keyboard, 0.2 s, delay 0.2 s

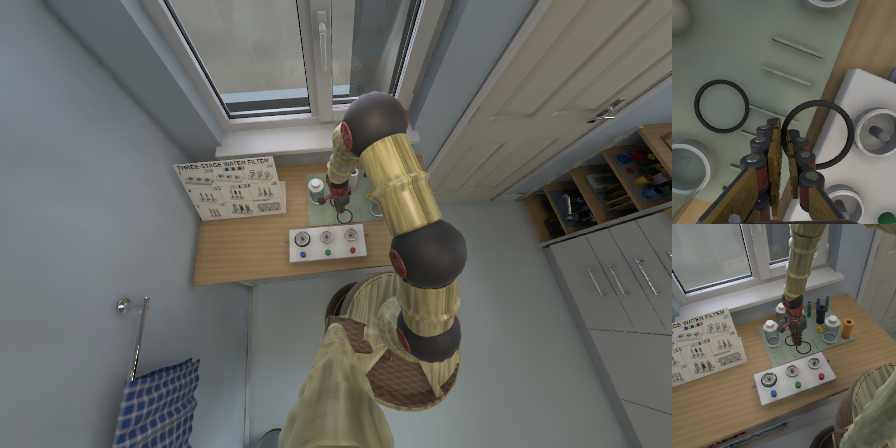R 26 962 443, 7 100 1, 47 -2 -88, 5. Camera 1059, 0 93 36, 100 0 0

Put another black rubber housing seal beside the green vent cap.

> a22 r6 s27 q14 j1 x5
